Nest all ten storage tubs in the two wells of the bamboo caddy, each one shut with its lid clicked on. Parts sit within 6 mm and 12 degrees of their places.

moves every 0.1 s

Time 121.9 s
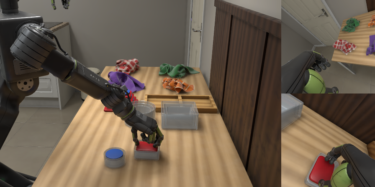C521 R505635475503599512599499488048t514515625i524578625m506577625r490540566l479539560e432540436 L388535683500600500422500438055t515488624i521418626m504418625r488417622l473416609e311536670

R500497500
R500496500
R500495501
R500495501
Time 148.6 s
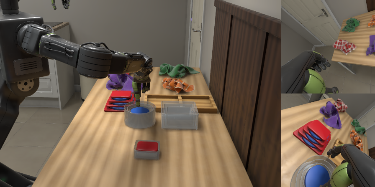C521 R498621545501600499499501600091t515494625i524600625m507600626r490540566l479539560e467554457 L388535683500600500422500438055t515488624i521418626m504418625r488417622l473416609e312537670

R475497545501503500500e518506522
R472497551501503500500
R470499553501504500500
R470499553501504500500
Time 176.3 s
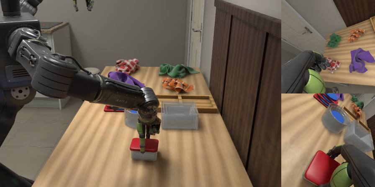C521 R504635474500600492514508599077t515501625i524593626m506593625r490543556l478542551e449553417 L425535657500600500410500456055t515488624i521418626m504418625r488417622l473416609e347537661

R499502497504500499500t500514501m500492500
R499502499503501499500t500513501i499493501m500493500
R499502500
R499502500500500500500t501519500i499491500m500491499
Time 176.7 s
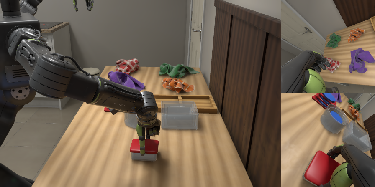C521 R504636473501600496515503599078t515500625i523593626m506593625r490543556l478542551e448552416 L425535657500600500410500456055t515488624i521418626m504418625r488417622l473416609e347537661

Rt501520500
hold
Rt501519500m500492500
Rt500516501i500493501m500493500
Rt500508500i500496500m500496500
R498499500t500500501i500499500m500499500
Rt500498500i500502500m500502500
Rt500496500i500504500m500504500
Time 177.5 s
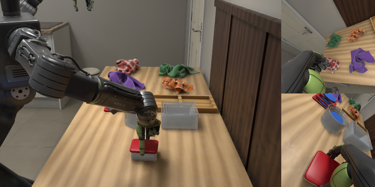C521 R504636473501600496514504599080t515499625i523593625m506593625r490543556l478542551e448552416 L425535657500600500410500456055t515488624i521418626m504418625r488417622l473416609e347537661

R499496500501500500500
R499490500502500500500t500498500
R499487499503500500500t500512500i500487500m500488500r500497510l501497509
R499489499503500500500t500512500i500487500
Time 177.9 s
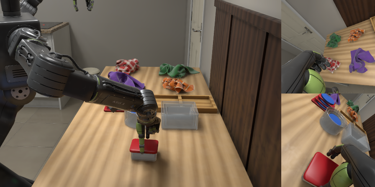C521 R504633473501600499514501599082t515498625i523594625m506595625r490542558l478541552e447551415 L425535657500600500410500456055t515488624i521418626m504418625r488417622l473416609e347537661

R499493499503500500500i500488500m500488500
Rt500508500i500495500
R500499500t500503500i500497500m500496500
Rt500503500
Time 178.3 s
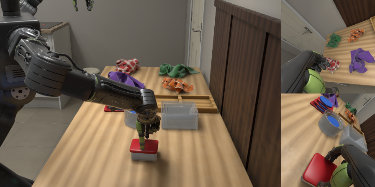C521 R504631473501600501514499599058t515510625i523582625m506583625r490540566l479539560e446551415 L425535657500600500410500456055t515488624i521418626m504418625r488417622l473416609e347537661

Rm500499500
Rt500509499i500495500m500496499r500501498l500501498
Rt500503500i500498500m500498500r500501500l500500499
Rt501509499i500495499m500495499r500501498l500501498
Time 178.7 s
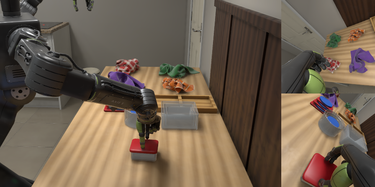C521 R504631473501600501514499599048t515516624i523578625m506579625r490541565l479539559e446551415 L425535657500600500410500456055t515488624i521418626m504418625r488417622l473416609e347537661

R499500499t500497500i500502500m500502501r500500501l500500501
R499503498
R499505497
R499507498m500501500
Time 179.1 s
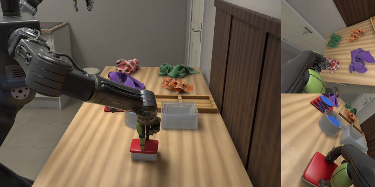C521 R504632473501600501515498599051t515515624i523580625m506581625r490541566l479539560e446551415 L425535657500600500410500456055t515488624i521418626m504418625r488417622l473416609e347537661

R499510499
R499514499t500498500
R499516498
R498518498t500499501m500502501
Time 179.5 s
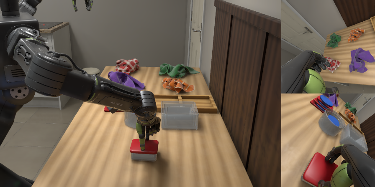C521 R504633473502600501515498599051t515513624i523579625m506579625r490541566l479539560e447551415 L424535657500600500410500456055t515488624i521418626m504418625r488417622l473416609e347536661

Ri500502500
R499519497m500503501
Ri501503501
Rm500504501
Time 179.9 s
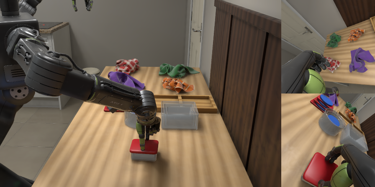C521 R504633473502600501515499599051t515513624i524580625m507580625r490541566l479539560e447551415 L424535657500600500410500456055t515488624i521418626m504418625r488417622l473416609e347536661

hold
R498513497i500503501m500504502
R498504498
R498498498500500500500t499497501i500503500
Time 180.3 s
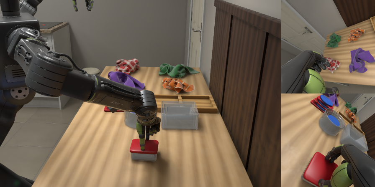C521 R504632473501600501515499599052t515515624i524582626m506582626r490541566l479539560e447551415 L425535657500600500410500456055t515488624i521418626m504418625r488417622l473416609e347536661

R499495499i500501500m500502501
R499495501t500485500i500510499m500514499
R499496503t500481499i500515500m500519499
R499498503m500515499
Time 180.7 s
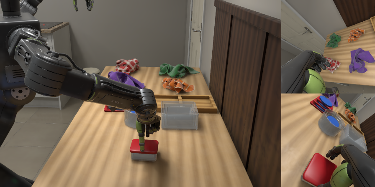C521 R504631473501600501515499599083t515498625i524594626m506597626r490541566l479539560e446550415 L425535657500600500410500456055t515488624i521418626m504418625r488417622l473416609e347537661

Ri500509499
Ri500504500
hold
hold
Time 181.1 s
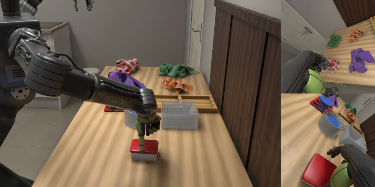C521 R504631473501600501515499599093t515493624i524601626m506601626r490541566l479539560e446550415 L425535657500600500410500456055t515488624i521418626m504418625r488417622l473416609e347537661

hold
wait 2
R499501500
R499506500
R499510499500499500500
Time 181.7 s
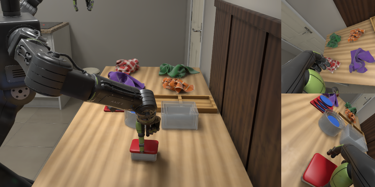C521 R504633473501600501515499599093t515493624i524601626m506601626r490541566l479539560e446551415 L425535657500600500410500456055t515488624i521418626m504418625r488417622l473416609e347537661

R499510500
R499507500t500512501i500489500m500489500
R499503500
R499501500i500491499m500490500
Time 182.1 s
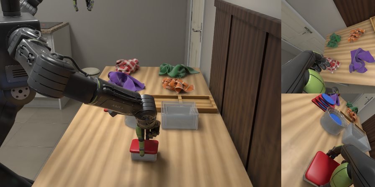C521 R504636473501600501514499599079t515499625i524593626m506593626r490541566l479539560e448552416 L425535657500600500410500456055t515488624i521418626m504418625r488417622l473416609e347537661

Rt501500500i500503500m500501500
Rt501505501i499501501m500499500r500500499l500500499
Rt501510501i499498501m500497500r500500497l501500497
Rt500512501m500495499
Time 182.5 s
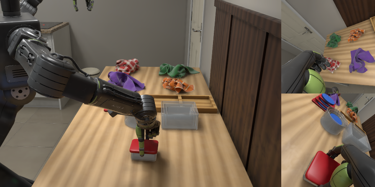C521 R504636473501600501514499599079t515500625i523594626m506594625r490541564l479539558e448552416 L425535657500600500410500456055t515488624i521418626m504418625r488417622l473416609e347537661

Ri500496500m500494500r500500497
Ri500496500m500493500r500500497l501500498
Rt500511501l501500498
Rr500500497l500500498
R500498500r500500497l500500498
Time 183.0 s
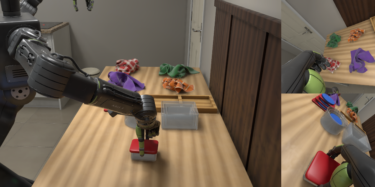C521 R504636473501600501514499599078t515501625i524593626m506593625r490540560l479539555e448552416 L425535657500600500410500456055t515488624i521418626m504418625r488417622l473416609e347537661

R500496500
R500493500r500501497l500501498
R499490500
R499485500
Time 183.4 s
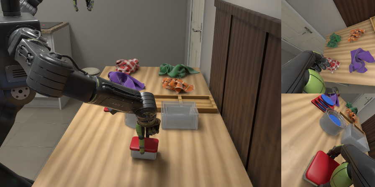C521 R504633473501600501514499599078t515501625i524594626m506593625r490541557l479540552e447551415 L425535657500600500410500456055t515488624i521418626m504418625r488417622l473416609e347537661

R500479500r499501499l500501499
R503470506
R508461514
R514461526499499500500r500501499l500501499
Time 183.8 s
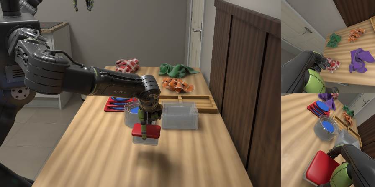C521 R506619478501600501514499599078t515501625i524594626m506593625r490542557l478541552e446550415 L425535657500600500410500456055t515488624i521418626m504418625r488417622l473416609e347537661

R522470539
R528483547500499500500e538515525
R530493550e541514532
R530497551500499499500e541512537
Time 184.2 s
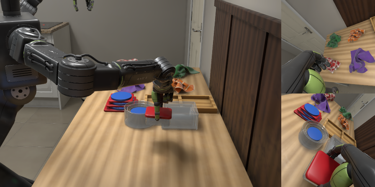C521 R519613498501600501512499599078t515501625i524594626m506593625r490542556l478542551e460555425 L425535657500600500410500456055t515488624i521418626m504418625r488417622l473416609e347536661

R528499551500498500500e538510540
R528498551e535510544
R528499551500499499500e532510548
R527500549500499499500e528507550
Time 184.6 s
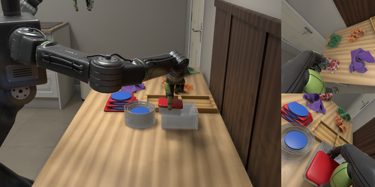C521 R533614521500600500510500600078t515501625i524594626m506593625r490542556l478542551e476560444 L425535657500600500410500456055t515488624i521418626m504418625r488417622l473416609e347536661

R527500548501498499500t499510501r500501500e524505552
R523502540
R515505528
R508504515
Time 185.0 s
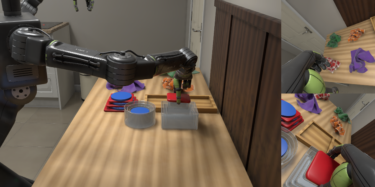C521 R542615536501600501508499600078t514501625i524594626m506593625r490543556l478542551e485562464 L425535657500600500410500456055t515488624i521418626m504418625r488417622l473416609e347536661

R503501505
hold
hold
hold
hold
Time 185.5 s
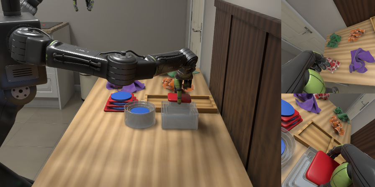C521 R543615537501600501508499600078t514501625i524594626m506593625r490543556l478542551e485562466 L425535657500600500410500456055t515488624i521418626m504418625r488417622l473416609e347536661

hold
R499499498
hold
hold
R500498499
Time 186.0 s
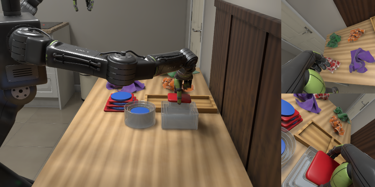C521 R543616537501600501508499600078t514500625i524594626m506593625r490543556l478542551e485563466 L425535657500600500410500456055t515488624i521418626m504418625r488417622l473416609e347536661

hold
hold
R500501500500500497500
R500504500500500494500
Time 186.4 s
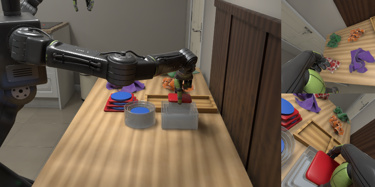C521 R543616537503600501508499600078t514500625i524594626m506593625r490543556l478542551e485563465 L425535657500600500410500456055t515488624i521418626m504418625r488417622l473416609e347536661

R499510498
R499516498
R499521499
R499519500
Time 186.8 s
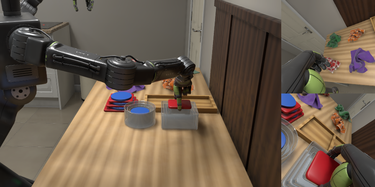C521 R543624537506600500508499600078t514500625i524594626m506593625r490543556l478542551e484566465 L425535657500600500410500456055t515488624i521418626m504418625r488417622l473416609e347536661

R499511500t501510501i500496501
hold
hold
hold
hold
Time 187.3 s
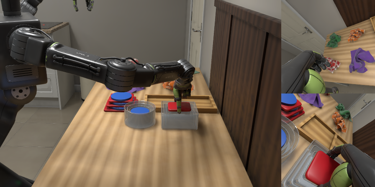C521 R543626537507600501508499600078t515500625i524593626m506593626r490543556l478542551e484567466 L425535657500600500410500456055t515488624i521418626m504418625r488417622l473416609e347536661

R500499499500499501500
R500499499500499502500t500508500i500497500m499495500
Rt500503500i500499500m500498500
Rt500499500i500501500m500501500
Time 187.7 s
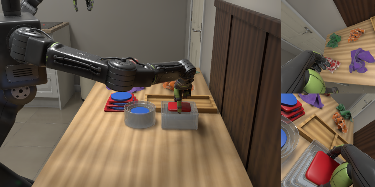C521 R543626537505600501507499600079t515500625i524594626m506593626r490543556l478542551e484568467 L425535657500600500410500456055t515488624i521418626m504418625r488417622l473416609e347536661

Rt500497500i500503500m500503500
hold
Rm500502500
R500499499t500499500i500501500m500503500r500500503l500499501
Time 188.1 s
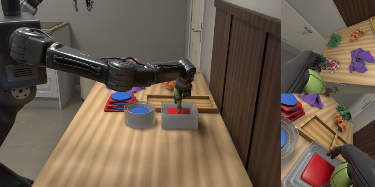C521 R543626537505600501507499600084t515497625i524597626m506596626r490543556l478542551e484568467 L425535657500600500410500456055t515488624i521418626m504418625r488417622l473416609e347536661

Rt500498500i500502500m500503500r500498506l501498505
R499498500r500499504l500498504
Rt500498500r500498505l501498506
R499497499r500499504
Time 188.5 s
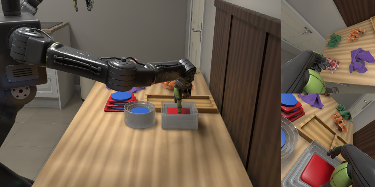C521 R543626537505600501507499600089t515495625i524599626m506599626r490542561l478539556e484567467 L425535657500600500410500456055t515488624i521418626m504418625r488417622l473416609e347536661

Ri500501500r500498503l501500504
Rr500500502l500500502
Rr500500502
hold
R499498499
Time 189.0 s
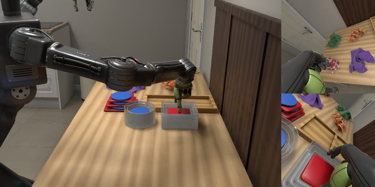C521 R543625537505600501507499600090t515494625i524600626m506599626r490540565l478539559e484567467 L425535657500600500410500456055t515488624i521418626m504418625r488417622l473416609e347536661

R499493499
R499488499
R499487499
R500488499
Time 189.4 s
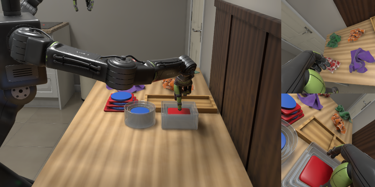C521 R543622537505600501507499600090t515494625i524600626m506599626r490540566l478539559e484566466 L425535657500600500410500456055t515488624i521418626m504418625r488417622l473416609e347536661

R500489499e502491500
R499490499e502492500
R499493499
hold
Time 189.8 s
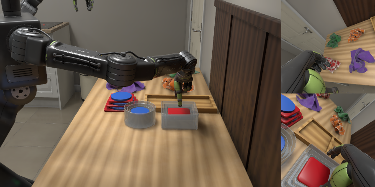C521 R543618537505600501507499600090t515494625i524600626m506599626r490540566l478539559e485563465 L425535657500600500410500456055t515488624i521418626m504418625r488417622l473416609e347537661

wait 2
Rt500496499i500505498m500502499r500500501
Rt499486495i499513493m500511495r499501515l501499505
Rt499478489i498523487m499521490r496523541l499507529
Rt502474484i497521486m498523488r494564545l494541545
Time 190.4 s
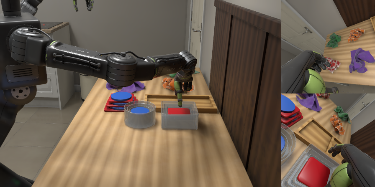C521 R543618537505600501507499600096t514486622i523607622m506605623r490540575l479538562e485563465 L425535657500600500410500456055t515488624i521418626m504418625r488417622l473416609e347537661

Rt499482487i498515490m498521487r496588522l488578526
Rt500491492i499510492m499512492r499569499l491578496
Rt500497496m499507495r503534489l497545483
Rr503510494l502514488
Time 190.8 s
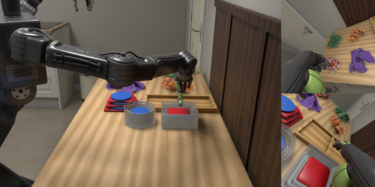C521 R543618537505600501507499600096t514464607i521629608m504630609r486628607l469619590e485563465 L425535657500600500410500456055t515488624i521418626m504418625r488417622l473416609e347537661

R498498500t501503503i500494505m500494505r502494505l503496505
R491499505t500512509i500488510m500488510r500488510l502491508
R482500511t500512509m500488510r500488510
R469502519500500501500t500511508i500488509m500488509r500488508l501497503
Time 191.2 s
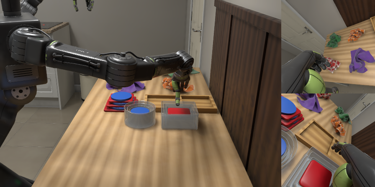C521 R540618539505600501507499600096t515473614i521620615m504620617r487620614l471613596e485563464 L425535657500600500410500456055t515488624i521418626m504418625r488417622l473416609e347537661

R457503526t500506504i500495504m500494504r500494504l500496504
R449505531501499502500t500504502i500494503m500494503r500494503
R447505533t500503502i500495503m500496502e501499503
R446505534500500502500t500504502i500498501m500499500r500498501e503497509
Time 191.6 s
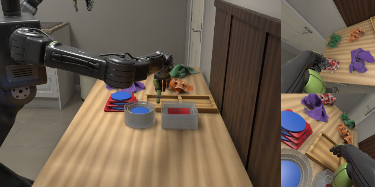C521 R522620551502600501506499600096t515479618i521613620m504613622r488612618l471609599e484563463 L425535657500600500410500456055t515488624i521418626m504418625r488417622l473416609e347537661

R446504534t500499499i500496502m500497501e504499515
R445504534501500502500t500496497i500499500m500499500e504502519
R446504534501500502500t500501500m500501500
R448504533501500502500t500507503i500498501m500501500
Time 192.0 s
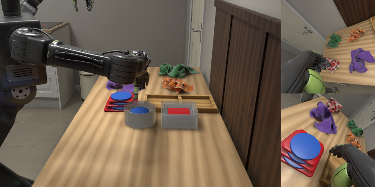C521 R499623567500600501506499600096t515479618i521610622m504611622r488611619l471609599e486564471 L425535657500600500410500456055t515488624i521418626m504418625r488417622l473416609e347537661

R450504530t500512504i500496501m500499500
R461503523500500502500t500511504i500495502m500497501
R474502516t500497499i500502499m500499500
R486501508t500494499
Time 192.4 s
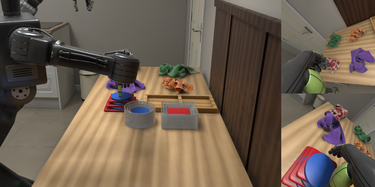C521 R479625581498600501506499600096t515490622i521606623m504610623r488611619l471609599e487567482 L425535657500600500410500456055t515488624i521418626m504418625r488417622l473416609e347537661

Rm500501500
R500499498501500500500
hold
R500500499
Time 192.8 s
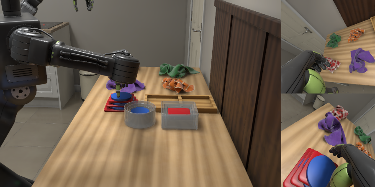C521 R478626581498600502506499600096t515484621i521610621m504611623r488611619l471609599e486568482 L425535657500600500410500456055t515488624i521418626m504418625r488417622l473416609e347536661

R501506501
R501512502e499504506
R500514501e499504505
R500512500500500500500t500504502i500497502m500495502r500495502l501494504
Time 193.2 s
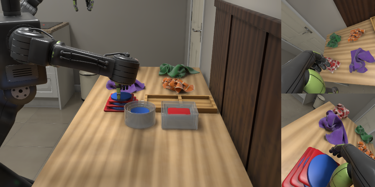C521 R478630582498600501506499600096t515484621i521610621m504611623r488611619l471609599e486569484 L425535657500600500410500456055t515488624i521418626m504418625r488417622l473416609e347536661

R500508498t500506502
R499503498t500506502i500496502m500496502r500496502l500494504
Rt500505502i500495502m500497501r500497501
R500500499t500502501m500501500r500496501
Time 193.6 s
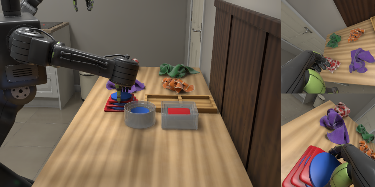C521 R478633582498600501506499600096t515489623i521606624m504607625r488606621l472602604e486570484 L425535657500600500410500456055t515488624i521418626m504418625r488417622l473416609e347536661

Rr500497500
Rt500501500i500501499m500501500r500498500
Rt500505501i500499500m500498500
hold
